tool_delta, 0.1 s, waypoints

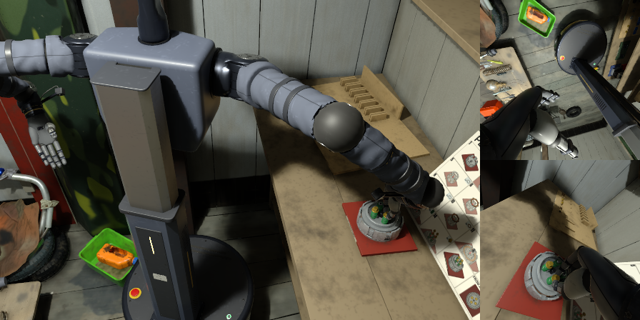R 401 900 743, 0 100 0, 0 0 100, 1, tips 15 35 124, 17 58 125, 7 45 62, -10 43 56, -22 42 51. L -582 886 993, 59 9 -80, 10 -99 -4, 96, tips 15 12 123, 21 -106 124, 4 -106 125, -13 -107 122, -28 -104 102. Base. Camera 1798, 0 69 73, 100 1 0

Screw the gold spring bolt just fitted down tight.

R500501500500499468504t500497500i500503500m500500500r500499500l500500500 L501500501500500501500 B500500500
